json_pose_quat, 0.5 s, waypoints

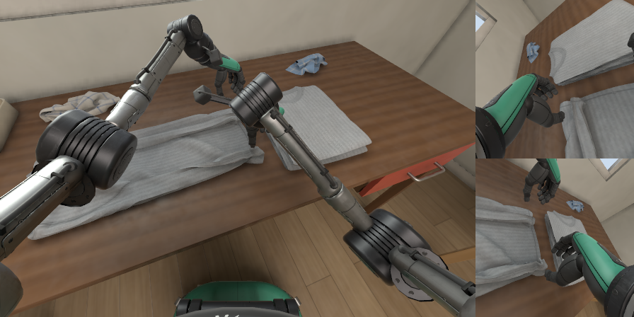R 498 -48 905, 4 -1 -100, 95 -31 4, 41, tips 15 19 124, 21 75 125, 4 75 125, -12 76 121, -28 77 109. L 683 24 905, 0 0 -100, -57 82 0, 41, tips 15 -19 124, 21 -75 125, 4 -75 125, -12 -75 122, -28 -78 109. Base. Head 0 45. Camera 138 0 1277, 61 0 -80, 0 -100 0
{"right": {"position": [0.498, -0.048, 0.905], "rotation": [0.017, 0.810, 0.585, 0.012], "gripper": 0.041, "thumb": [0.015, 0.019, 0.124], "index": [0.021, 0.075, 0.125], "middle": [0.004, 0.075, 0.125], "ring": [-0.012, 0.076, 0.121], "little": [-0.028, 0.077, 0.109]}, "left": {"position": [0.683, 0.024, 0.905], "rotation": [0.002, 0.300, -0.954, 0.000], "gripper": 0.041, "thumb": [0.015, -0.019, 0.124], "index": [0.021, -0.075, 0.125], "middle": [0.004, -0.075, 0.125], "ring": [-0.012, -0.075, 0.122], "little": [-0.028, -0.078, 0.109]}, "base": [0.000, 0.000, 0.000], "head": [-0.001, 0.784]}

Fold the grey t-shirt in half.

{"right": {"position": [0.498, -0.049, 0.893], "rotation": [0.019, 0.811, 0.585, 0.013]}, "left": {"position": [0.683, 0.024, 0.895], "rotation": [-0.002, 0.300, -0.954, 0.002]}}
